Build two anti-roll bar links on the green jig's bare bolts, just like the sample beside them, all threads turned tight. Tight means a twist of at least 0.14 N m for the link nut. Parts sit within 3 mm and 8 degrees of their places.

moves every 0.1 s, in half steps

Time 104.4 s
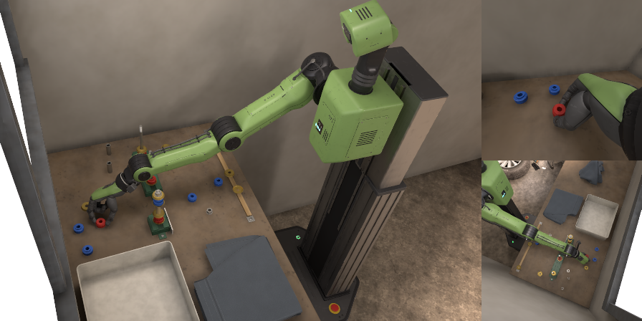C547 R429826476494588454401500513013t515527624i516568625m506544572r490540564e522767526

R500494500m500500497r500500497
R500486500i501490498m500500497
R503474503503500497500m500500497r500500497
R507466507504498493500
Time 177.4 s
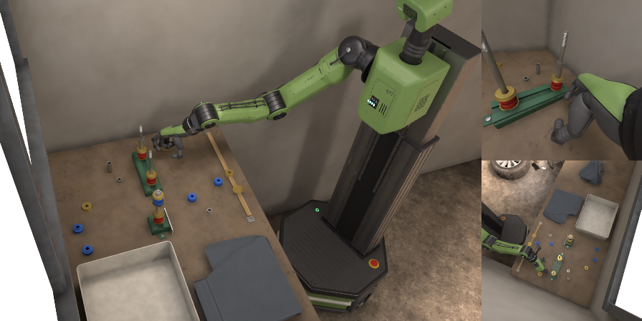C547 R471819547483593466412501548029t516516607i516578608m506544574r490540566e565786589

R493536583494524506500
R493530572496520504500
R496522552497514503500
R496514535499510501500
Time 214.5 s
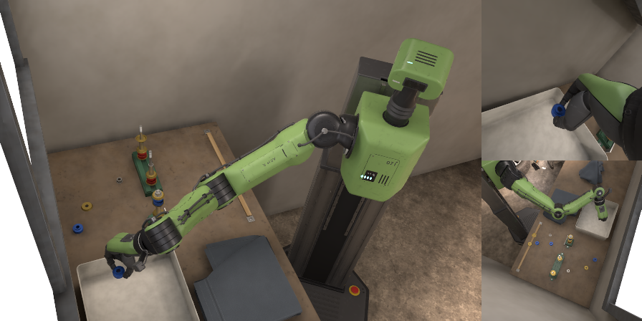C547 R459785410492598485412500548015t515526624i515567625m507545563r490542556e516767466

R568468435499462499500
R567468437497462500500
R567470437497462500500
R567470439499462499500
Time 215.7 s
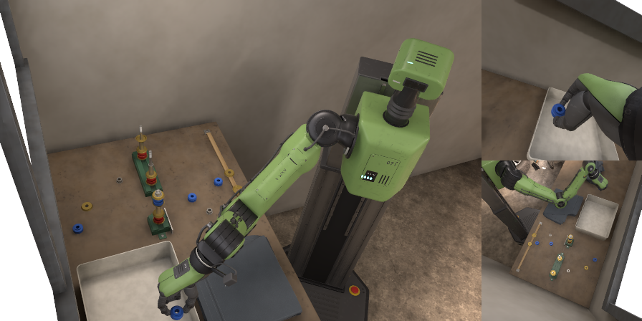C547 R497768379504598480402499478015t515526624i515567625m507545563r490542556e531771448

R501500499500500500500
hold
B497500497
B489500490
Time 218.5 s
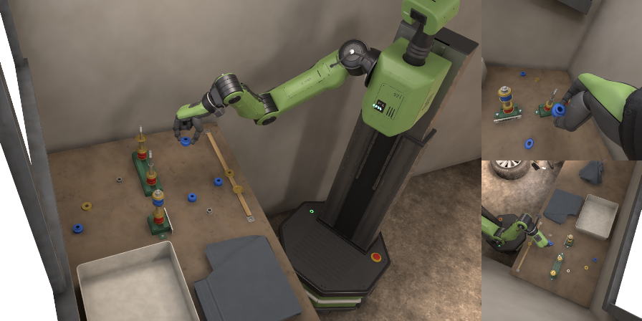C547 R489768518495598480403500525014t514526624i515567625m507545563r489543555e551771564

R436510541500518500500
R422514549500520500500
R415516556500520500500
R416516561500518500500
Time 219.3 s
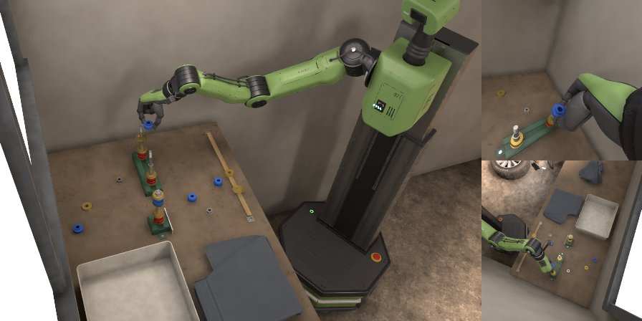C547 R457775540491598482412501547014t514526624i515567625m507545563r489543555e543758571

R463522537500506503500
R477516525500504503500
R490508513
hold
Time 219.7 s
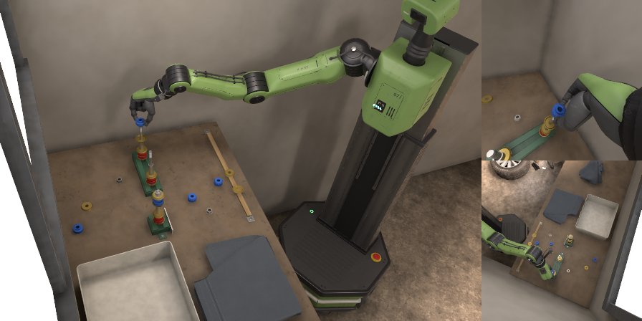C547 R451779545490598482413500550014t514526624i515567625m507545563r489543555e541756572

R501500499
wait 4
R501500499
hold
R501500499
hold
hold
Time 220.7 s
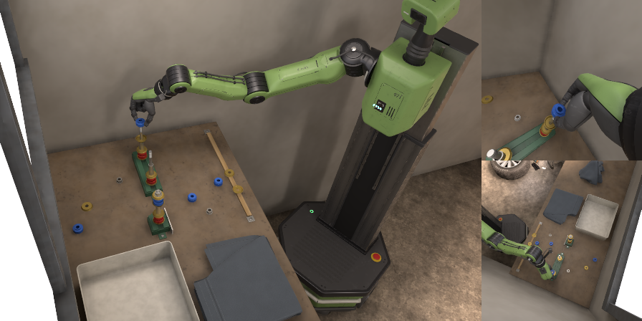C547 R451779545489598482413500550014t514526624i515567625m507545563r489543555e542756572

R500506500
R500514500
R500520500
R501526501
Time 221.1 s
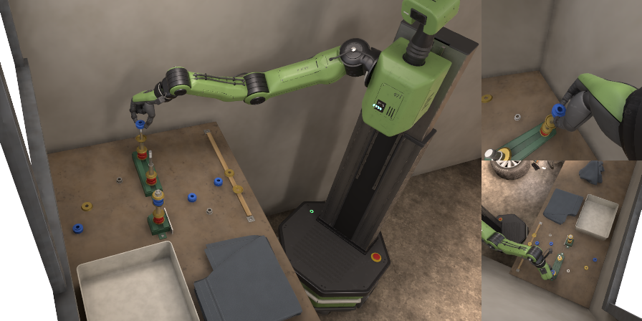C547 R451782545489598482413500550014t514526624i515567625m507545563r489543555e542757572

R501544501
R500560500500500500500
R500560500
R500548500
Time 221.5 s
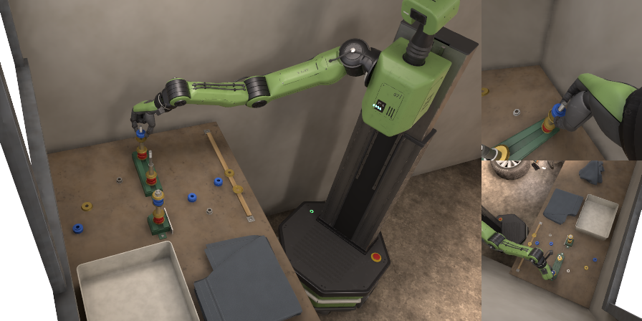C547 R451793545489598482414500550014t514526624i515567625m507545563r489543555e544761573

R500528500
hold
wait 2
R501500499t501505499i501495499
Rt500499500i500499500
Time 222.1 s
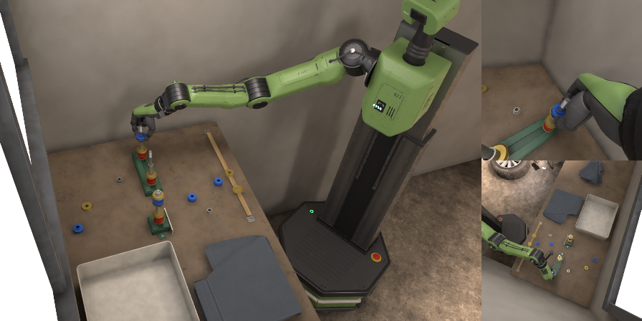C547 R451795545489598482414500550015t514526624i515567625m507545563r489543555e544762573

R500500497t500498500i500501500
R501500501t500497500i500503500
R514502517503506497500t500497500i500504500
R530504533506512494500t500493500i500509500m500499503r500499503
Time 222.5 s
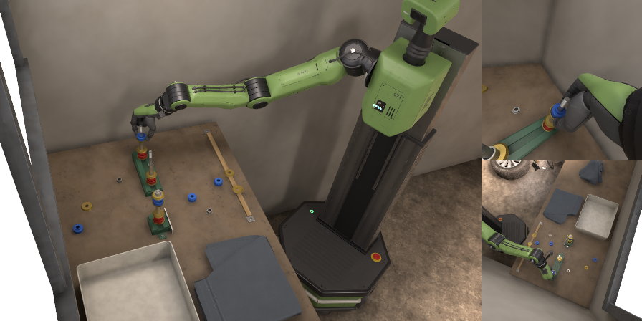C547 R452796546490598483414500551019t514523624i515570625m507545563r489543555e545763574

R542508531507512496500t501493501i500507500m500499506r500499505
R552512519507508499500
R569522496506502503500m499500506r501499505
R585530478504496507500m499500506r501499505
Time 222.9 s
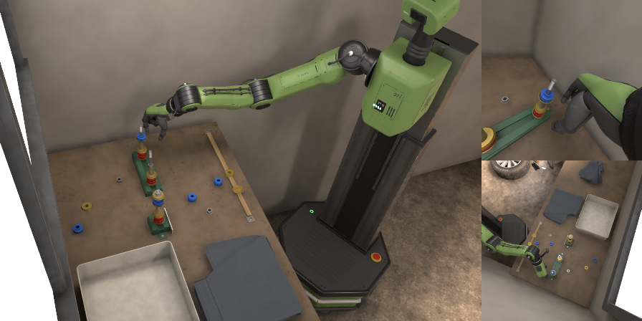C547 R462798550489599489418497557029t515517625i515577625m507544569r489542560e549771581

R595536465499490510500r500499505
R598536459494486511500m500500503r500499504
R596534455490482510500
R598534454487480510500
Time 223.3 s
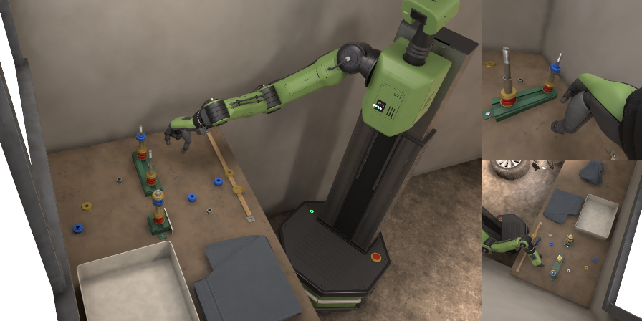C547 R482805543483597485413492549029t515516625i515577625m506544574r490540566e560783592

R598534454483478508500
R599534455480478506500
R596534458480480503500
R595536459479480501500
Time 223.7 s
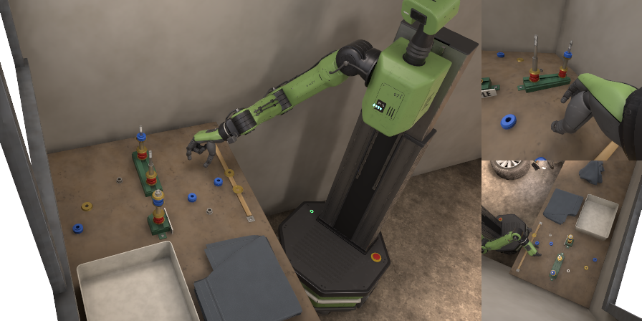C547 R502812535481593470407493537029t515516625i515577625m506544574r490540566e572791601

R586538465479482499500
R572536471482486496500
R552530479487490496500
R534522486492494497500
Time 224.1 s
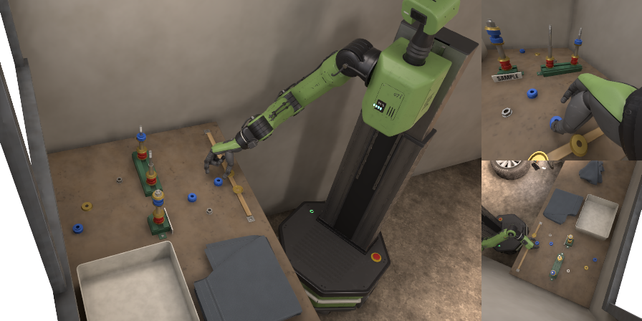C547 R517818529487589457404499527029t515516625i515577625m506544574r490540566e583796606

R516512493
hold
hold
R501500499500500500500
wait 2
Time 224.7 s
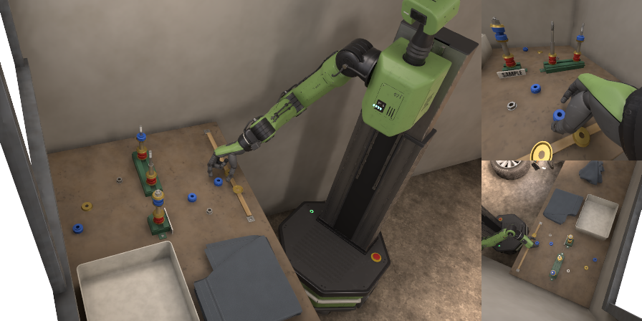C547 R519820528488588455403500526029t515516625i515577625m506544574r490540566e585796606

R500514500500498500500
R500528500500496500500
R499532501500494500500
R499524501
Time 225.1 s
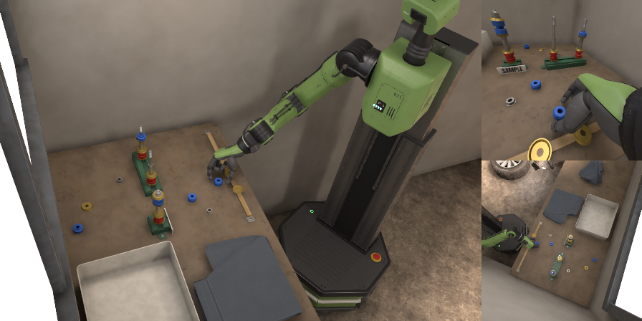C547 R519824528489588454403500524029t515516625i515577625m506544574r490540566e587797607

R501514501500498500500
hold
hold
hold
Rt500509500i500491500
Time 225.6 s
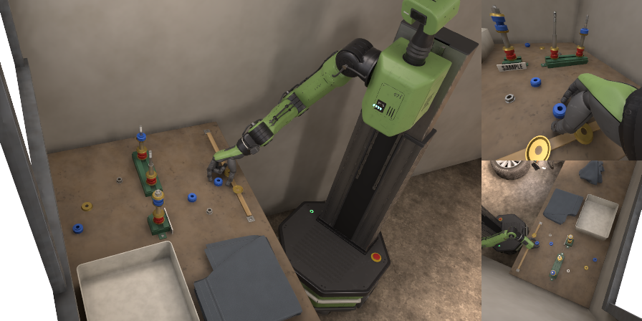C547 R519826528490588454403500523029t515516625i515577625m506544574r490540566e587797607

Rt500513500i500488500
Rt500513500i500488500
Rt500503499i500497499
Rt500506498i501493498m500500498r500500498
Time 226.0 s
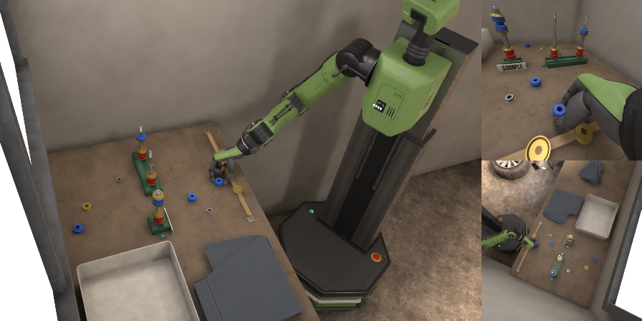C547 R519826528490588454403500523016t515526625i515569625m506544574r490540566e587797607

Rt501510497i502489497m500500497r500500497
R499498499t501511497
R500494497t501511497i502489497m500500497r500500497
R490484499500504500500m500500497r500500497
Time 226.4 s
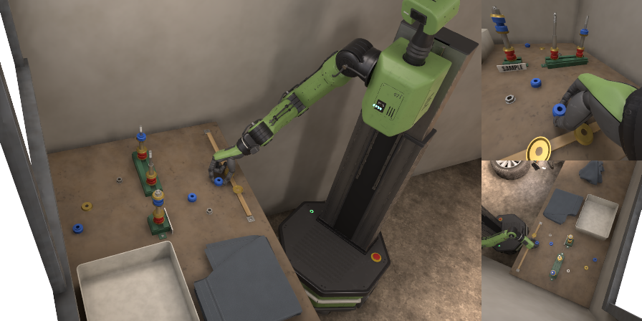C547 R519825528489588454403500523014t515527624i516567625m506544570r490540563e587797607

R472472503501512501500m500500497
R446458508501518501500m500500497r500500497
R426446511503524503500
R417436512501528501500i501490498m500500497r500501497
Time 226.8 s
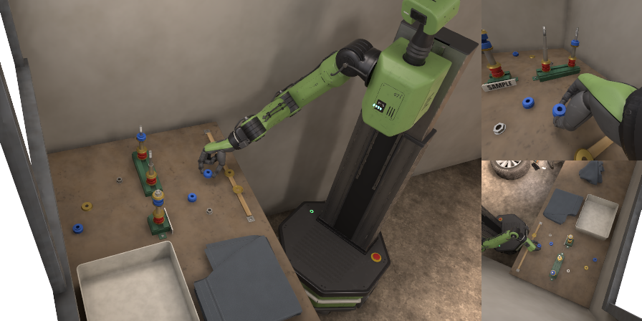C547 R507816529482589457407499536014t515526624i516567625m506544567r490540559e579795603

R414432515501530501500
R412428520500530503500m500500497r500501498
R412428522500530503500
R414426524501528501500i501489497m500501498r500501498
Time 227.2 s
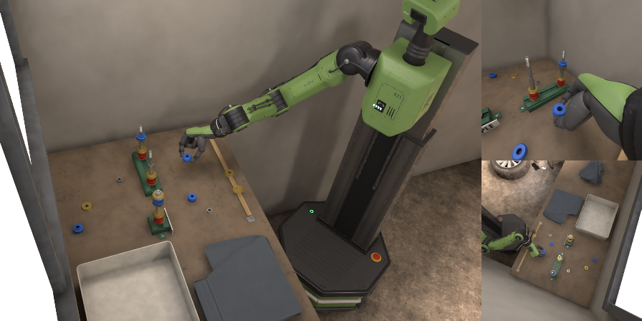C547 R489802533472588462417498555014t515527624i515567625m506544564r490542557e566788595

R415426525501524501500
R416426527500520503500
R418426528499518501500
R416430529499516501500
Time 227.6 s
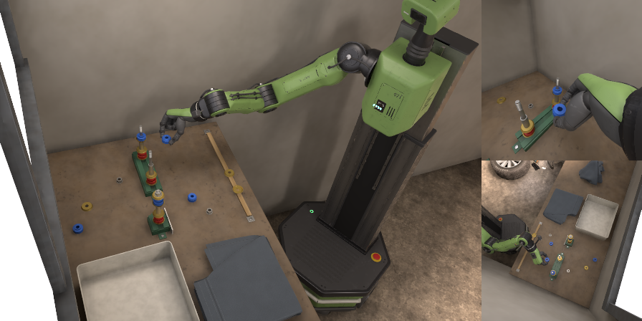C547 R471787538467588466426498567014t515527624i515567625m506545563r490542556e555778587

R415434531499512501500
R421450531499510501500
R432470528499506499500
R448490524499504499500
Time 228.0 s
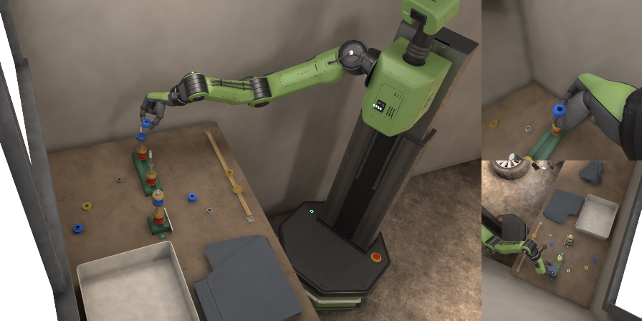C547 R455778543466588467430499571014t515527624i515567625m506545563r490542556e547767581

R463504517499502499500
R482508510499502499500
R493504504
R501502501500500500500
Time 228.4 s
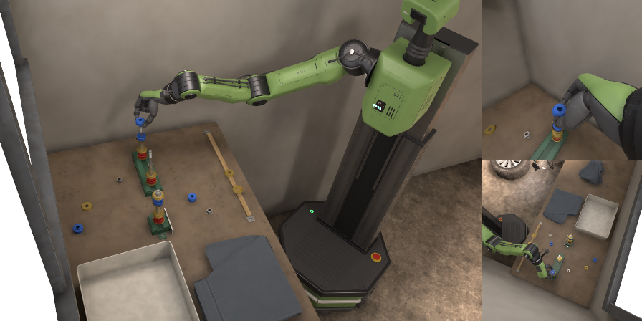C547 R451779545466588467430500572014t515527624i515567625m506545563r490542556e545764579

hold
hold
hold
R499504501501498501500
R497508500
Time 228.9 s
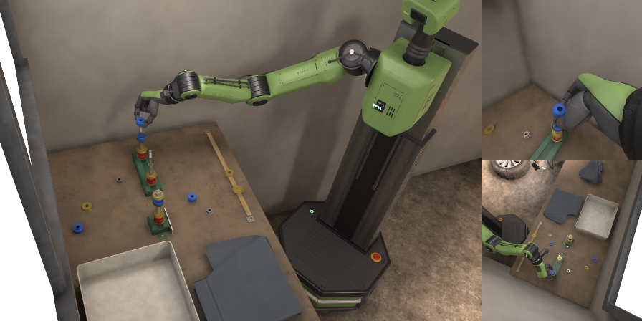C547 R451779545466588467430500571014t515527624i515567625m506545563r490542556e545764579

R499514501501498501500
R500518500
R500526500
R501536499500498500500
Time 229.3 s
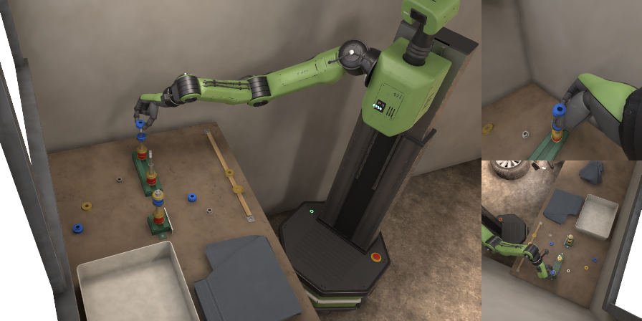C547 R451783545466588467429499571014t515527624i515567625m506545563r490542556e546766580

R501542499
R500540500500498500500
R500524500
R500510500
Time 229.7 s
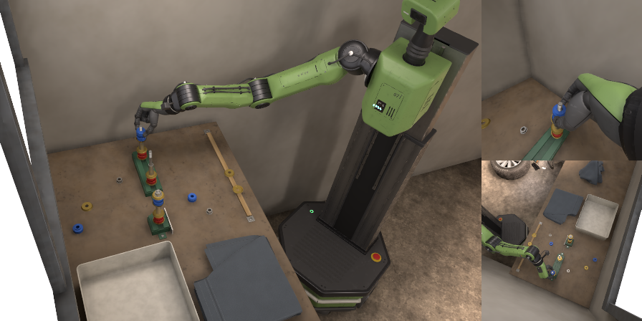C547 R451791545467588467429499570014t515527624i515567625m506545563r490542556e548768581

hold
hold
Rt501510498r500501500
Rt501505500i501496500
Rt501494502i500511502m500499503r500500502
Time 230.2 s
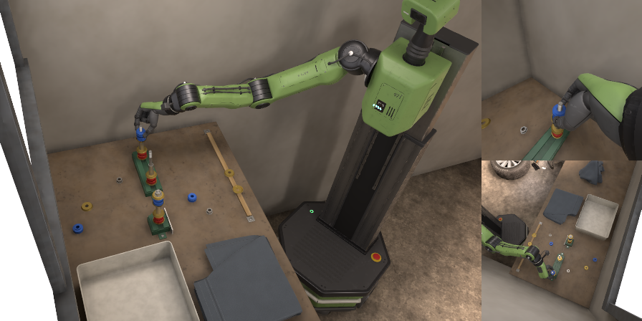C547 R451791545467588467428499570015t515526624i515568625m506545563r490543556e547768581

Rt500479502i499529501m500499507r500498505
Rt499466499i499533499m500498508r500499506
Rt500470498i501525497m500499508r500498508
Ri501514497m500500505
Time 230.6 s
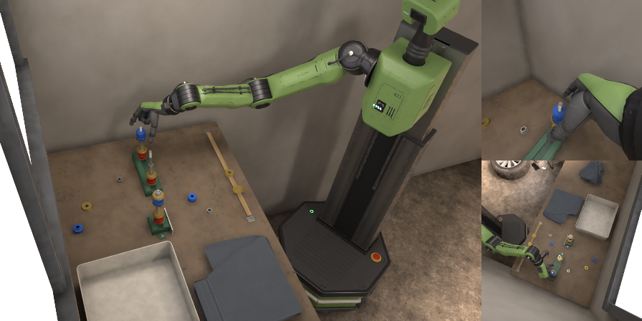C547 R451791545466588467428499570063t515494625i515601625m506543572r490541563e547768581

Rt500490498r500499504
hold
hold
hold
R523502503506500497500t500504501i500491502
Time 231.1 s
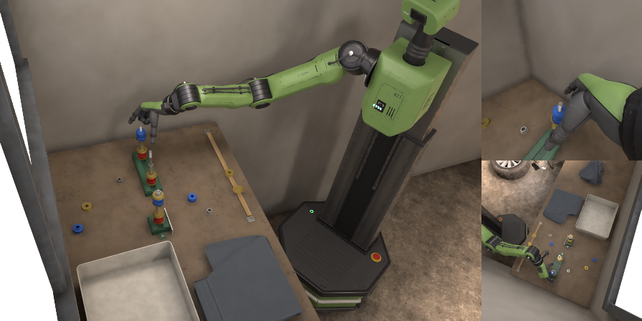C547 R451791545467588467429499570072t515488623i515606624m506543574r490540566e547768581

R549506504510500496500t500512502i500483500
R574516500514496494500t500516501i500484498
R588526492514490494500t500513498i500488492
R595536479514482494500t500510493i501488483
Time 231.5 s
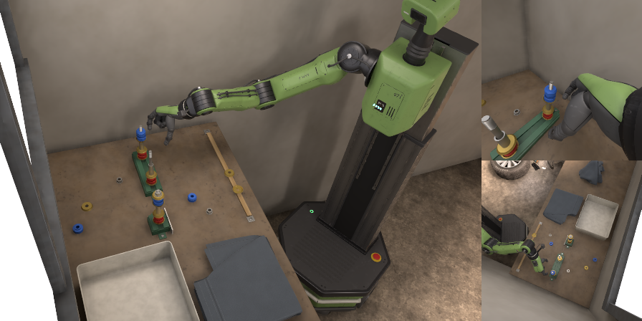C547 R467795545471592474425495566045t515504624i515585620m506543574r490540566e552775587

R596540466511476497500t500510486
R593544461508470497500t501510484i500497492
R593544458507468499500t500507494i499499500
R593544458504468499500t500510498i501491497m500500498r500500498
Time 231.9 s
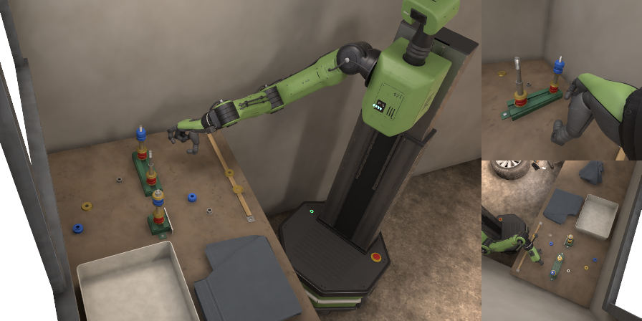C547 R487803538477594475413492549031t516515610i516578609m506543574r490540566e562784594

R593544458501468499500t499501500i500498499m500501500r500500501
R595544456500468497500t500506497i501494498m500500498r500500499
R595542456497468497500t500497496i499505500m500500501r500500501
R593542458496468496500i500504500
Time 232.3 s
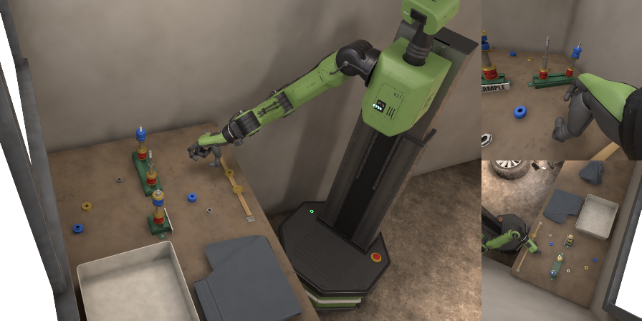C547 R506812530484594470404493528025t516519608i516575607m506544573r490540565e573792598

R593542461493470496500
R595540462492472494500m500500501
R595540462492472494500
R588534466492476494500
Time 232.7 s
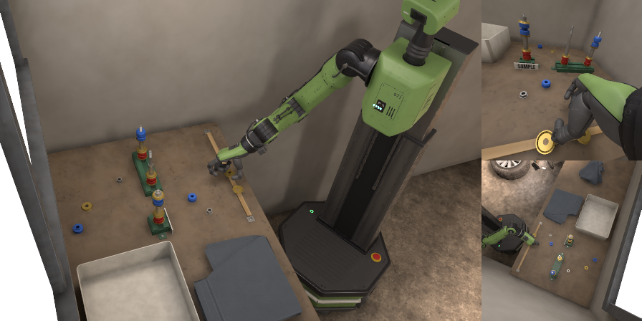C547 R526820523494593463400497508029t516516607i516578607m506543574r490540566e587799601

R574530472490482496500
R555522479490488496500
R537516486494492497500
R517506492
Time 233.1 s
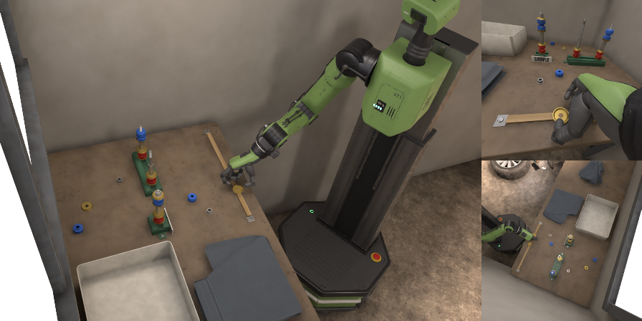C547 R536824519499591458400500500029t516516607i516578607m506543574r490540566e597802602

R507502496
hold
hold
hold
R500512500500500500500
